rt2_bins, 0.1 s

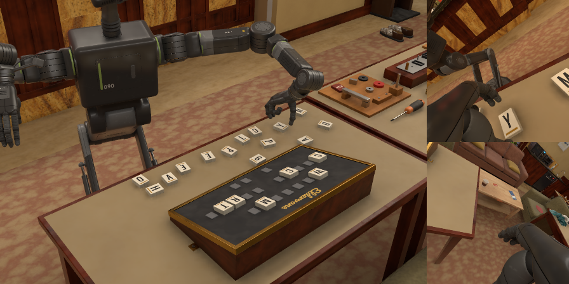R 367 -358 217, -1 0 -100, 99 -15 -1, 96, tips 15 -12 123, 21 106 124, 4 106 125, -13 107 122, -28 104 102. L 331 533 46, 0 0 -100, 87 49 0, 67, tips 15 -6 124, 24 -87 125, 6 -88 125, -10 -40 66, -21 -39 59. Base. Camera 1721 -274 996, -78 30 -55, 36 93 0

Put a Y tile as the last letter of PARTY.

0 128 128 128 128 128 128 0 128 128 128 128 128 128 128 128 128 128 128 128 128 128 128 128 128 121 128 128 128 97 128 124 128 128 132 128 128 132 128 128 128 128 128 128 128 128 128 128
